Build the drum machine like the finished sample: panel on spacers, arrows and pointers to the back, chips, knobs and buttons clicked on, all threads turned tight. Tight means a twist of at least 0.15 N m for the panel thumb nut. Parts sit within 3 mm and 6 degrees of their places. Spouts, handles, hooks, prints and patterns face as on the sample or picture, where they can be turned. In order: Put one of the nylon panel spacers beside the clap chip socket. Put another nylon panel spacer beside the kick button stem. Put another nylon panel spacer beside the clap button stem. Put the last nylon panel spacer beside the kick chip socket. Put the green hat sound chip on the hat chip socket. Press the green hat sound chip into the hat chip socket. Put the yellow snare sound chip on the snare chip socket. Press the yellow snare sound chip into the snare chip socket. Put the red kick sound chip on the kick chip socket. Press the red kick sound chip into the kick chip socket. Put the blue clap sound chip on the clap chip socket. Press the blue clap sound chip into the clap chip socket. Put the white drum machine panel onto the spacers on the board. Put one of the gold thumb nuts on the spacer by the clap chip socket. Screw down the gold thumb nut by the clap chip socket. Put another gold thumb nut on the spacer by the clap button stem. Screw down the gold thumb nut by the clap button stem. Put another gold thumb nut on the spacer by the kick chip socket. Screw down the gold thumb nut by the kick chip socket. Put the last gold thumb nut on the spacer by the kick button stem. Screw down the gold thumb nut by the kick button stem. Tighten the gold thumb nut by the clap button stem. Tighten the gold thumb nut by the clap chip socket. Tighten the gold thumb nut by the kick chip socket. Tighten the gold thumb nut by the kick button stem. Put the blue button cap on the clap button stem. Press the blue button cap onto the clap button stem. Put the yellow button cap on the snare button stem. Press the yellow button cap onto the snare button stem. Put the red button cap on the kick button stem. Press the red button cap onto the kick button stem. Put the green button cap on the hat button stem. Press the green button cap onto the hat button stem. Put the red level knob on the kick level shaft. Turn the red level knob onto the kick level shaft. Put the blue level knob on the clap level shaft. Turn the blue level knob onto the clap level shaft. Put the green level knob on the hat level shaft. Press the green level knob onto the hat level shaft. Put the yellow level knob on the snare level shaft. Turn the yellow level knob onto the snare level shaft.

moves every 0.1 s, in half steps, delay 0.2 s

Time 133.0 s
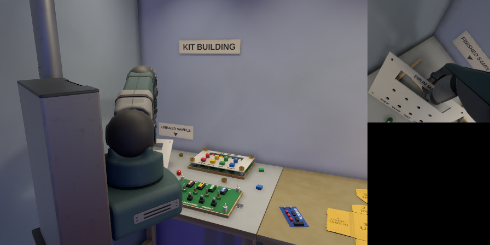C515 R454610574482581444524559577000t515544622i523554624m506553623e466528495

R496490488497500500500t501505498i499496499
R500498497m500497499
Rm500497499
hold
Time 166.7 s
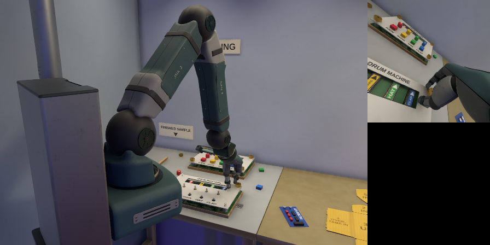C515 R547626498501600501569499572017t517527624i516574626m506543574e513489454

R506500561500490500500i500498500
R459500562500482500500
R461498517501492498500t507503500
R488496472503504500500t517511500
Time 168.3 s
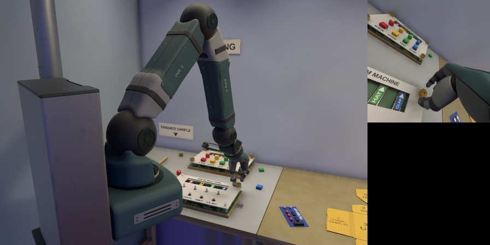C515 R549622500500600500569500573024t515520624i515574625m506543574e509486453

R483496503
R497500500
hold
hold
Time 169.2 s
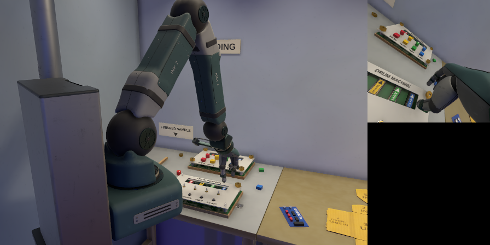C515 R541619501500600500565500576027t515517624i515576625m506543574e505484453

Re518490520
Re518490520
Re518490520
Re518490520
Re518490520
Re518492520
Re518492520
Re518492520
Re518492520
Re518492520
Re518492520
Re518492520
Re518492520
Re518492520
Re518492520
Re518492520
Re518492520
Re518492520
R500500500500500500500
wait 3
Re507498507
R500502500e512494514
Re516494519
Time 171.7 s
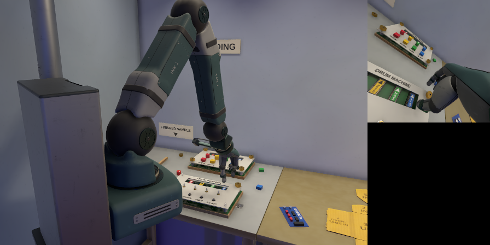C515 R541620501500600500565500576027t515517624i515576625m506543574e506484454

Re516494519
Re518492520
Re518492523
Re520492524
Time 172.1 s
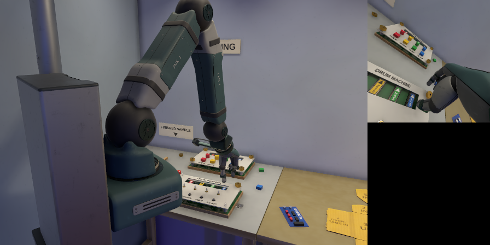C515 R541620501500600500565500576027t515517624i515576625m506543574e509483458

Re520494524
Re520494524
Re520494524
Re518494523
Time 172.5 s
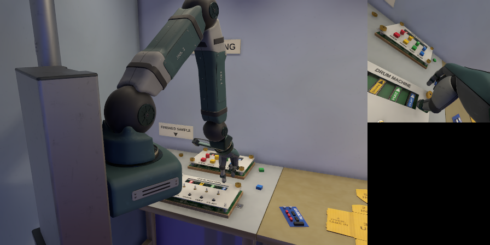C515 R541620501500600500565500576027t515517624i515576625m506543574e514481463

Re518496520
Re516496519
Re516496519
Re515496518
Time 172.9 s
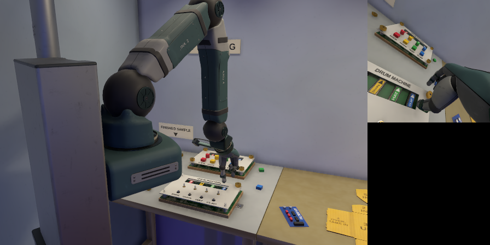C515 R541620501500600500565500576027t515517624i515576625m506543574e517480467

Re512498514
Re509498509
R500498500e505498506
R500496500e504496505
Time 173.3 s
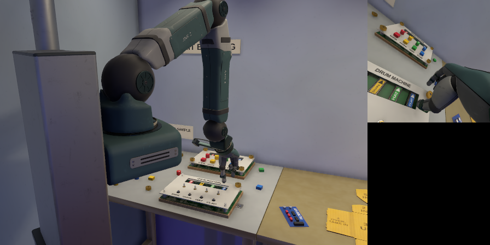C515 R541620501500600500565500576027t515517624i515576625m506543574e520480470

Re503496502
hold
hold
hold
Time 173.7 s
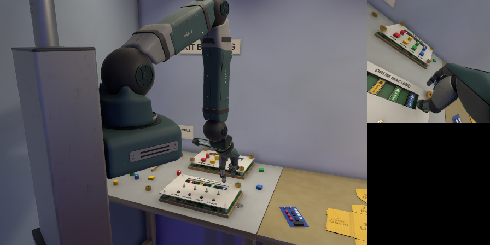C515 R541620501500600500565500576027t515517624i515576625m506543574e521479471

R483498500500496500500
R460498504500492500500
R431498508500484500500
R407498510500478500500
R393498510500474500500
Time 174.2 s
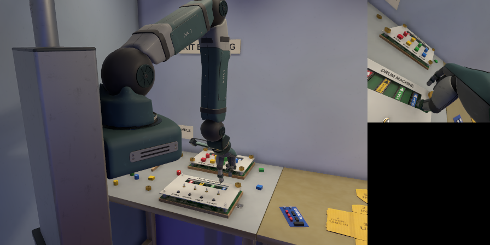C515 R535620502500600500562500579027t515517624i515576625m506543574e517479474

R389498512500472500500
R388500514500470500500
R386500513500470500500
R386500513500468500500
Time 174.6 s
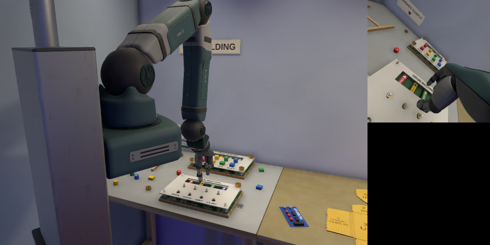C515 R510619504501600500542500591027t515517624i515576625m506543574e504479482

R386500513499468502500
R384502511499468502500
R384504511502468501500
R391518512502468501500
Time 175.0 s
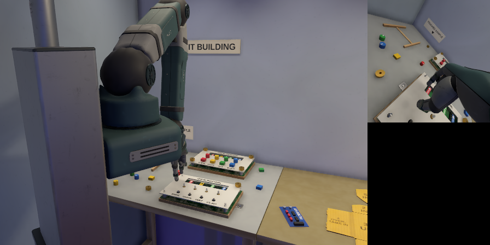C515 R486619506501600500519500598027t515517624i515576625m506543574e486479488

R404534511499472502500
R432540506499482502500
R463534503502490501500
R484520501502496501500
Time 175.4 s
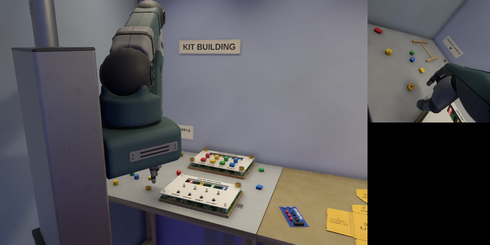C515 R468626508501600499499501600027t515517624i515576625m506543574e471485492

hold
R497500500
hold
hold
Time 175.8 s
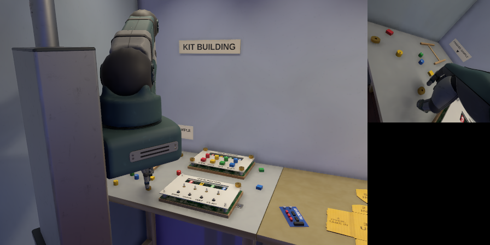C515 R465628508500600500498500600027t515517624i515576625m506543574e470488493

hold
R500504507t500505500i500495500
R500510514
R498518516t500505500i500495500
R499524512t500504500i500495500
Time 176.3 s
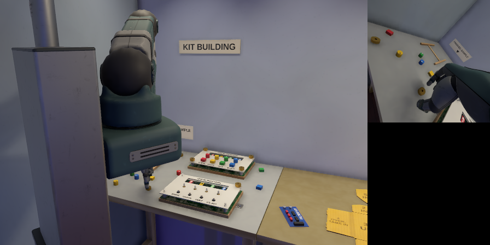C515 R465629510500600500498500600022t515521624i515573625m506543574e469489493

R499524504t500503500i500495500
R500520500t500503500i500495500
R500510500t500504500i500495500
Rt500504500i500495500
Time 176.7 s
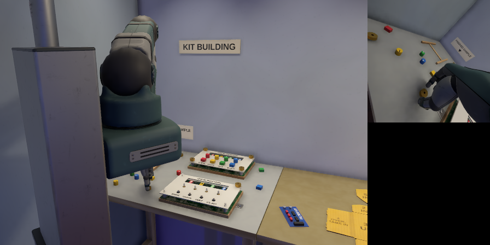C515 R465634511500600500498500600016t515525624i515567625m506543574e469494495

Rt500504500i500495500
Rt499504500i500494500
Rt500504500i501494500
Rt500502500i500497499
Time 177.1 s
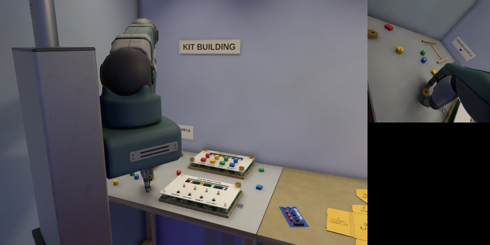C515 R465635512500600500498500600010t515528624i515563626m506543574e469494495

Rt501507498i501493497m500500498
Rt502513496i502489495m500500497
Rt502513496i502488496m500500497
Rt501514496i502488496m500500497
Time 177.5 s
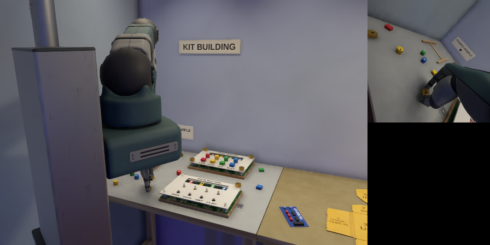C515 R465634512500600500498500600008t515529624i516560625m506543573e469494495

R500498500m500500497
R500484500t501512497i502487496m500500497
R502468497m500500497
R514444490500504500500
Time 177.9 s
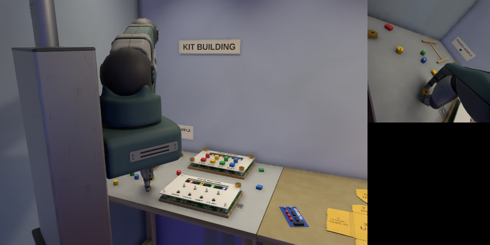C515 R465634512500600500498500600007t515530624i516560625m507544569e469493495

R529428484500508500500t501513496m500500497
R554442469500516500500
R573466456500522500500m500500497
R586486451500528500500
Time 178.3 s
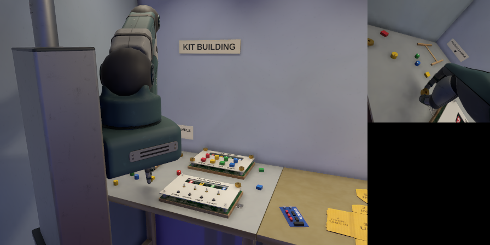C515 R471621508500600500504500600007t515530624i516560625m507544565e474481490

R590496449500530500500
R590500446498532499500m500501499
R590500446498532499500
R591500444500534500500
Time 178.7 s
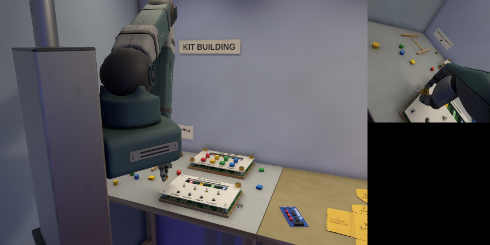C515 R487619498500600500523500597007t515530624i516560625m507544564e491480487

R591500444500536500500
R589500440498536499500
R588500442498534499500
R585500442500534497500
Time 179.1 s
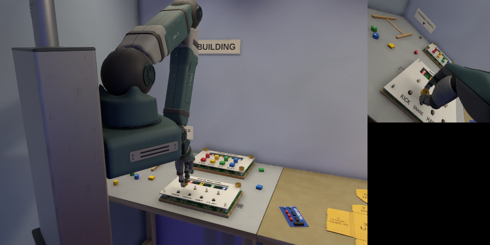C515 R508619485499600500550500586008t515530624i516560625m507545563e510481480

R584502439501534498500
R583504441500534500500
R578506445500532500500
R559512458498522499500
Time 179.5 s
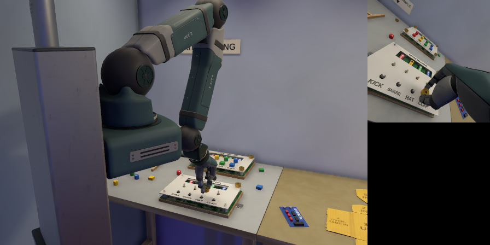C515 R523619474500600500568500573008t515530624i516560625m507545563e526482468

R534516475498512499500
R515510489500506500500
R506504495
hold
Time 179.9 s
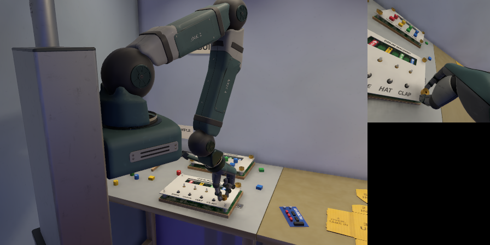C515 R533622467500600500578500562008t515530624i516560625m507545563e533484462

hold
hold
R499504502
R499508504500498500500
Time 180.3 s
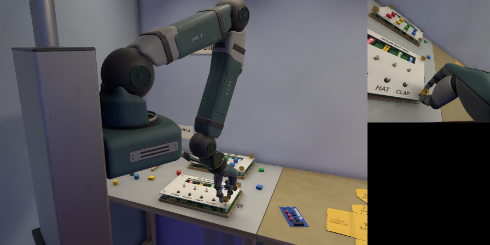C515 R534622467500600500579500562008t515530624i516560625m507545563e533484462

R502508504
R502506501
R500508500
R500508500
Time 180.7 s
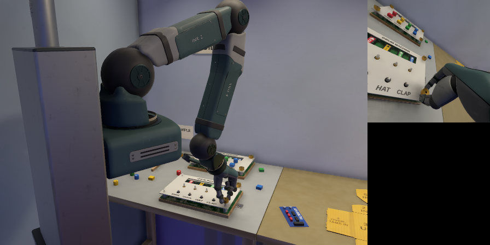C515 R534624468500600500578500562008t515530624i516560625m507545563e533486462

R500508500
R500508500
hold
hold
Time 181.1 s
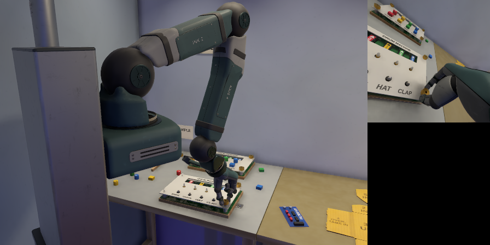C515 R534625468500600500578500562008t515530624i516560625m507545563e534488463

Rt503513497i502488496
hold
hold
Rt501507498i501494498
Rt499500500i499500500
Rt500498500i500502500
Rt500496500i500504500
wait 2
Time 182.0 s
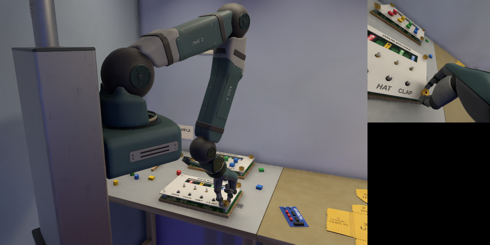C515 R534625468500600500578500562012t515527624i516562625m507545563e534488463

Rt500501500i499503500m500501503
Rt500501500m500499504
R486500502500496500500i500502500m500499505
R460500508500488500500i500501500
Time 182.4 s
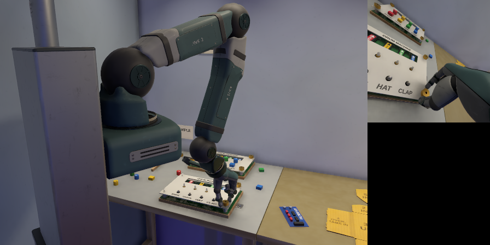C515 R534625468500600500578500562015t515526624i515566625m507545565e534488463

R470500491500496500500m500498505
R516500453500518500500
R555500453500524500500m500499503
R566500493500514500500i499492499m499501503
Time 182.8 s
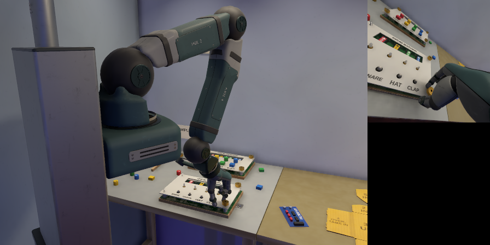C515 R531625465500600500579500562018t515526624i516575627m507542571e535490463

R539498545500496500500i500496499m499501502
R483500573500478500500i500499500
R446500552500476500500m500501501
R434498503501486498500t515508501
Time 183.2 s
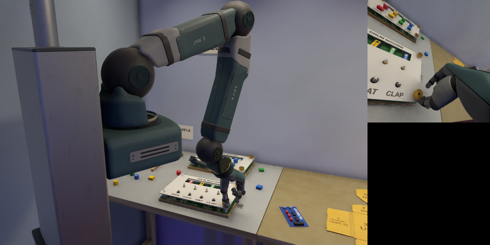C515 R535626472500600500576501565025t503516624i515568625m506543573e534487463

R465500456500504500500t510510499
R517500427500524500500t502503500
R554500448502526501500t499500500
R563502493499514502500
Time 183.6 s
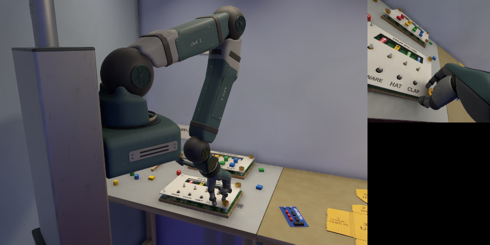C515 R531625465501600500579499562017t517527624i515575627m506543574e535490463

R538500544500496500500i500496499
R484498572500478500500i500499500
R447498551500474500500
R436498504501486498500t514508500
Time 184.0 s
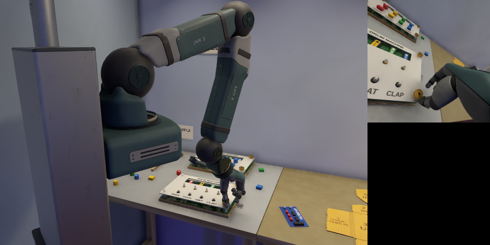C515 R535625471500600500576501565025t504516624i515568626m506543574e534487463

R464500457501504498500t509510499
R517500427502524501500t502503500
R555500446502526501500
R563502493499514502500t499499500i500492498
